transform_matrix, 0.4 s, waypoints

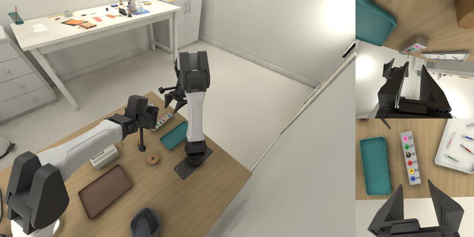R 337 -392 859, -6 41 -91, 99 11 -2, 62. L 311 -256 877, 40 -68 -62, 86 51 0, 36. Camera -103 -52 1441, 48 -43 -77, -67 -74 0
right matrix: -0.094 0.994 -0.061 0.337 0.905 0.111 0.411 -0.392 0.415 -0.017 -0.910 0.859; gripper: 0.062
left matrix: -0.316 0.861 0.399 0.311 0.534 0.509 -0.675 -0.256 -0.784 0.000 -0.621 0.877; gripper: 0.036

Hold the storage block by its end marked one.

left matrix: -0.286 0.869 0.404 0.313 0.526 0.494 -0.692 -0.264 -0.801 0.015 -0.599 0.881
